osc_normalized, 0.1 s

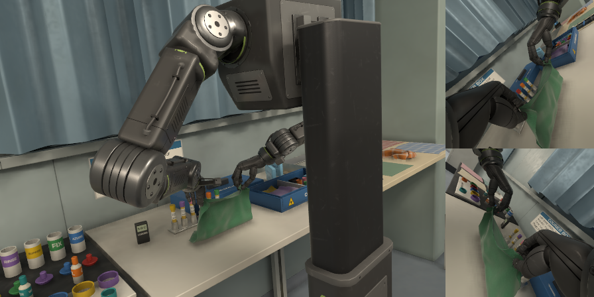R 304 -74 140, 23 21 -95, 69 65 31, 0, tips 14 39 101, 18 50 105, 3 52 105, -11 46 102, -23 47 92. L 304 97 141, 23 -22 -95, -70 65 -31, 0, tips 12 -36 103, 18 -47 106, 3 -43 104, -10 -40 102, -23 -42 92. Base. Camera -464 632 473, 76 -63 -19, -65 -75 -10

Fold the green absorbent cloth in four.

[-0.056, -0.003, -0.042, 0.000, 0.000, 0.000, 1.00, 0.000, 0.000, 0.000, 0.000, 0.000, 0.000, 0.000, 0.000, 0.000, 0.000, 0.000, 0.000, 0.000, 0.000, 0.000, -0.053, 0.001, -0.050, 0.000, 0.000, 0.000, 1.00, 0.000, 0.000, 0.000, 0.000, 0.000, 0.000, 0.000, 0.000, 0.000, 0.000, 0.000, 0.000, 0.000, 0.000, 0.000, 0.000, 0.000, 0.000]
